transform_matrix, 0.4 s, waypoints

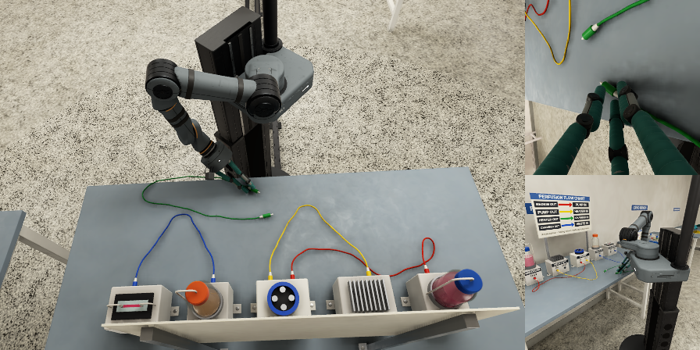R 196 -258 21, 69 17 -71, -13 -93 -35, 22. Base. Camera 668 -635 1122, -37 35 -86, 74 67 -5
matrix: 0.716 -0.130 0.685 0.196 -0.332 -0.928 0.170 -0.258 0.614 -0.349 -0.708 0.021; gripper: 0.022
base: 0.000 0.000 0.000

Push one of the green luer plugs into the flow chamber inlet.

matrix: 0.720 -0.136 0.680 0.196 -0.335 -0.927 0.170 -0.258 0.607 -0.350 -0.713 0.017; gripper: 0.000
base: 0.000 0.000 0.001
